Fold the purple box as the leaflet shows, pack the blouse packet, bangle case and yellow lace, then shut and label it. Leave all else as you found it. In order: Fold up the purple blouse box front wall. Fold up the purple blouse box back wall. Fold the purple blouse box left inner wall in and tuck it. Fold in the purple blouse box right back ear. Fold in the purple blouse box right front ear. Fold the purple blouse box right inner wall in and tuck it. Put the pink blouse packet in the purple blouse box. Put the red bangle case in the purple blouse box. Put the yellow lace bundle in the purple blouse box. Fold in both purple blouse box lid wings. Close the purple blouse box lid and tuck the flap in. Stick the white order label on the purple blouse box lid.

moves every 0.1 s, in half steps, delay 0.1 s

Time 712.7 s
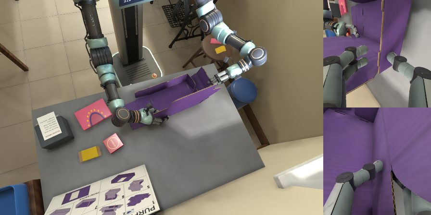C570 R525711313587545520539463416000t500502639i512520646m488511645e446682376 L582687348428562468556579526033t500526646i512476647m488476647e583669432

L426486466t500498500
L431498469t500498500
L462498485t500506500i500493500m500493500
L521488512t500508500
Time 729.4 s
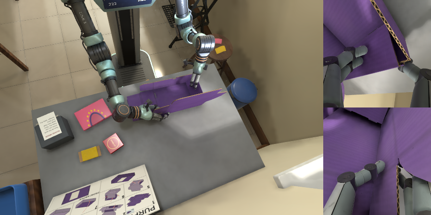C570 R525713319588543519537461416000t500505638i512526647m488513646e443682380 L568708361505593464541531586049t500536645i512475645m488467646e554699446

L497502494498506490500t500498500i500502500m500500501
L499504496499510484500t500501500i500502499m500498500
L500504500499508482500t500503500i500500499m500497500
L501502504499502484500t500501500i500500499m500499500
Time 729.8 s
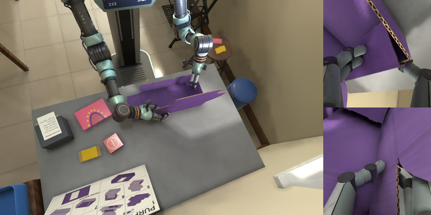C570 R525713319588542520537461416000t500505638i512526647m488513646e443682380 L568708361509592463546529584050t500537645i512474645m488466646e551700446

L501502506501494494500t500502500i500499500m500499500
L499502506504488501500t500506500i500492501m500495500
L497502507505484503500t500511500i500480501m500488500
L497502507505482503500t500504500i500483501m500494500
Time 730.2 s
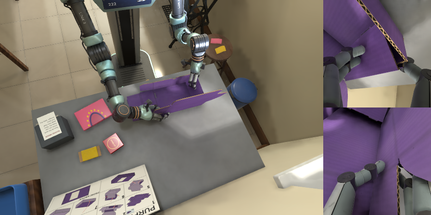C570 R525713319588542520537461416000t500505638i512526647m488513646e443682380 L568708362516592463545526585057t500540645i512471645m488461646e546701446

L495502507505482505500t500508500i500484500m500487499
L493502503503478507500t500503500i500494500m500492500
L490500502504474509500t500506500i500495500m500490500
L488500500504472509500t500502500i500499500m500496500
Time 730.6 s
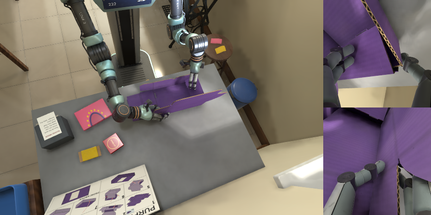C570 R525713319588542520537461416000t500505638i512526647m488513646e443682380 L567708364517593468531525592082t500549645i512452646m488448646e542701444

L487500496500472510500m500499500
L487498494496476509500t500497500i500503500m500504500
L493498493497486507500m500506500
L497500493501494504500t500496500i500505500m500512500
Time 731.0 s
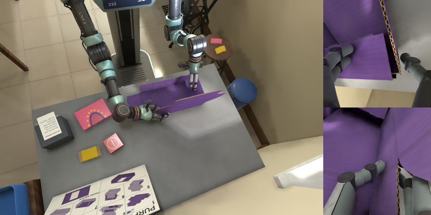C570 R525713319588542520537461416000t500505638i512526647m488513646e443682380 L565708363516594471510528596086t500550645i512451646m488444646e538701441

L500502492500500502500t500498500m500507501
L501502494500504500500t500503500i500505500m500507501
L503500493502504498500m500507501
hold
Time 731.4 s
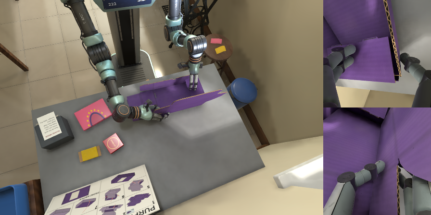C570 R525713319588542520537461416000t500505638i512526647m488513646e443682380 L564708362515595471508528596080t500549645i512456646m488450646e539700440

L501502496500502500500m500506500
L502502498
Lm500505500
Lt500488500i500507500m500507500
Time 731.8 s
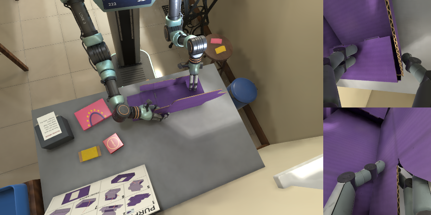C570 R525713319588542520537461416000t500505638i512526647m488513646e443682380 L564708362515594471510528595080t500553645i512458646m488453646e539700439

Lt500475498i500516498m500517499
L500502502502500500500t500468496i500521497m500523498
L501502504t500475496i500515497m500520498
L501502504502500498500t500490499i500500501m500509500
